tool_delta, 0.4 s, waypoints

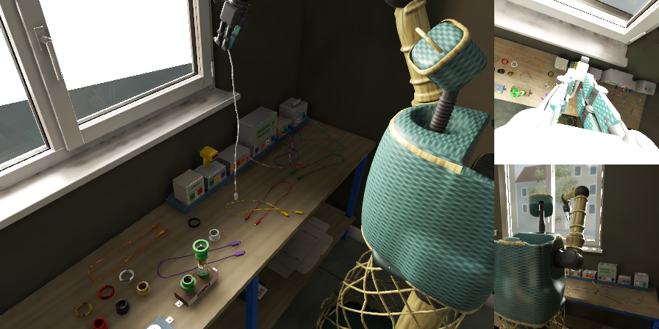R -73 399 1261, -33 91 26, 62 0 79, 16. Camera 1162, 0 59 81, 100 -1 0

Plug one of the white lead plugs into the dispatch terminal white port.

R500500500500500500484
